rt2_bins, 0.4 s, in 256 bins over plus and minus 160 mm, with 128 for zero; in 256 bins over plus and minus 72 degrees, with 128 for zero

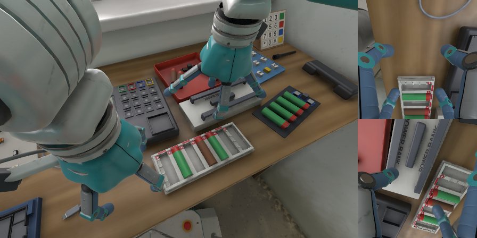R 368 -109 80, 5 0 -100, -99 13 -5, 71, tips 0 -42 123, 95 0 110, 0 42 123, -96 0 108. L 235 65 62, 1 1 -100, 45 89 1, 85, tips 0 50 123, 49 0 123, 0 -49 123, -49 0 123. Base. Head -7 53. Camera 149 -9 312, 59 -7 -80, -12 -99 0

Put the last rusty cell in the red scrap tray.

0 75 125 115 127 127 167 111 128 128 128 129 128 127 128 128 128 128 128 128 128 125 122 128 128 129 81 128 128 128 128 128 128 128 128 128 128 128 128 128 128 128 128 128
